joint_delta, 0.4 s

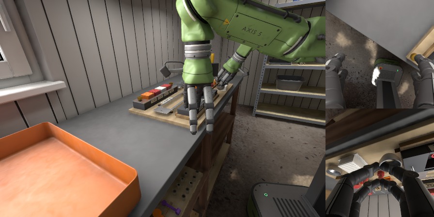R joints -3 -24 25 108 124 104 101, 447 -276 930, 38 -37 -85, 70 72 0, 0, tips 18 -6 146, 18 7 146, -18 5 145, -18 -5 145. L joints 2 33 2 75 122 145 -142, 599 217 968, 0 0 -100, 14 -99 0, 126, tips 18 74 147, 18 -74 147, -18 -74 147, -18 74 147. Torso joints 813. Base. Camera 614 591 1152, 18 -90 -40, -98 -17 -6

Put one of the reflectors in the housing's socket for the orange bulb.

R385593527419419600518500t500512493i500482491m500484492r500516492 L500500500500500501499500
